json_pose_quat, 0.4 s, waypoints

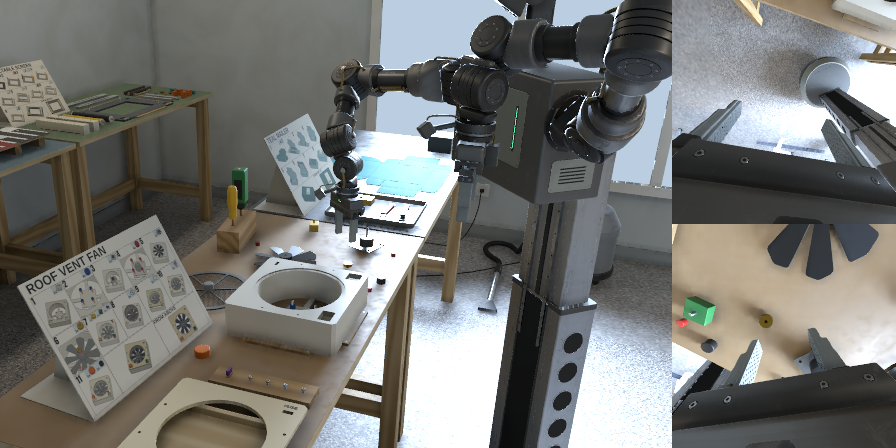R 317 -415 92, 0 0 -100, 19 -98 0, 64. L 398 316 456, 0 0 -100, -61 -79 0, 110. Base. Camera 1057 1299 878, -35 -86 -38, -93 37 3
{"right": {"position": [0.317, -0.415, 0.092], "rotation": [0.000, -0.996, -0.093, 0.000], "gripper": 0.064}, "left": {"position": [0.398, 0.316, 0.456], "rotation": [0.001, -0.946, 0.323, -0.001], "gripper": 0.110}, "base": [0.000, 0.000, 0.000]}

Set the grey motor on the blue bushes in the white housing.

{"right": {"position": [0.289, -0.445, 0.089], "rotation": [0.000, -0.995, -0.102, 0.000]}, "base": [0.000, 0.000, -0.001]}
